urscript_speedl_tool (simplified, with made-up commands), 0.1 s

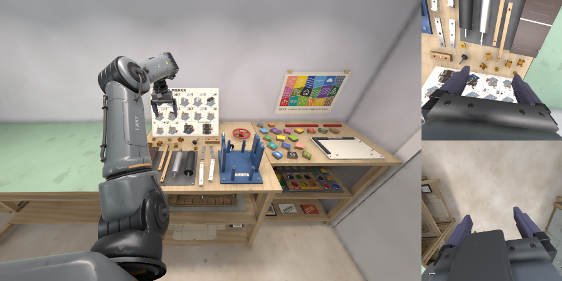R 298 343 -384, 0 100 0, 12 0 -99, 94. L -241 355 723, 0 100 3, -100 0 -1, 94. Base. Head 83 36. Camera 603, 0 59 80, 100 0 0

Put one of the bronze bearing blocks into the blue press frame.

right: speedl(in_tool([0.000, 0.000, 0.000, 0.00, 0.00, 0.00]), a=5)
right: rq_move(0)
left: speedl(in_tool([-0.002, 0.037, 0.039, 0.00, 0.00, 0.00]), a=5)
left: rq_move(0)
set_base([0.000, 0.000, 0.00])
set_head([0.00, 0.00])
